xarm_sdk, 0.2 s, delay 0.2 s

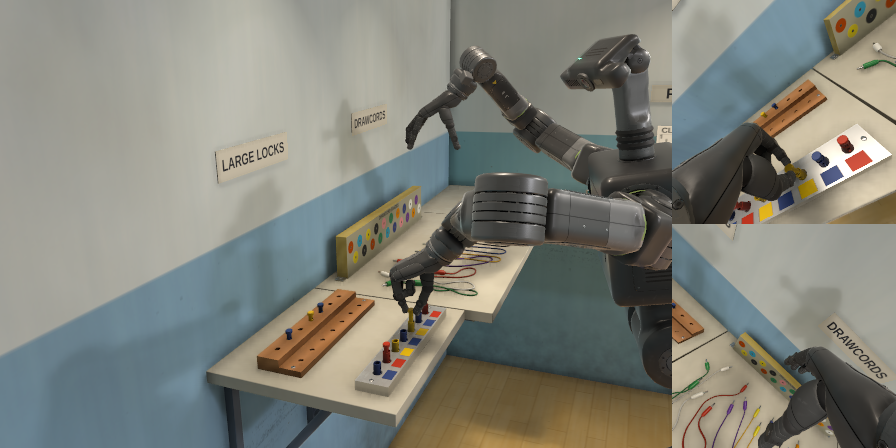R 480 -294 325, 0 0 -100, 100 0 0, 96, tips 15 -12 123, 21 106 124, 4 106 125, -13 107 122, -28 104 102. L 465 145 69, 4 -1 -100, -99 13 -4, 2, tips 16 -35 124, 17 -57 125, 7 -45 62, -10 -43 56, -22 -42 51. Base. Camera 266 1295 583, 28 -92 -28, -96 -28 -4
right.set_servo_cartesian([479.7, -293.5, 324.5, 179.9, 0.0, 90.0])
right.set_gripper_position(850)
right.move_thumb(14.9, -12.1, 123.1)
right.move_index(21.1, 105.7, 124.2)
right.move_middle(3.9, 106.3, 125.3)
right.move_ring(-12.5, 106.7, 121.6)
right.move_little(-28.2, 104.4, 102.2)
left.set_servo_cartesian([464.5, 144.9, 68.7, -177.6, -0.1, -97.7])
left.set_gripper_position(14)
left.move_thumb(15.7, -34.8, 124.0)
left.move_index(16.6, -57.3, 125.3)
left.move_middle(6.9, -45.3, 62.5)
left.move_ring(-9.9, -43.4, 55.6)
left.move_little(-21.9, -42.0, 50.8)
base.move(0.0, 0.0, 0.0)

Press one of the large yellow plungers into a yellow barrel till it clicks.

right.set_servo_cartesian([479.8, -293.6, 324.4, 179.9, 0.0, 90.0])
right.move_thumb(14.9, -12.0, 123.1)
left.set_servo_cartesian([464.2, 145.0, 58.0, -177.6, -0.1, -97.7])
left.set_gripper_position(0)
left.move_thumb(17.2, -44.8, 120.9)
left.move_index(17.9, -47.3, 122.0)
left.move_middle(6.9, -44.9, 62.6)
left.move_ring(-10.0, -42.8, 55.8)
left.move_little(-21.4, -41.6, 51.2)
base.move(-0.1, 0.0, 0.0)
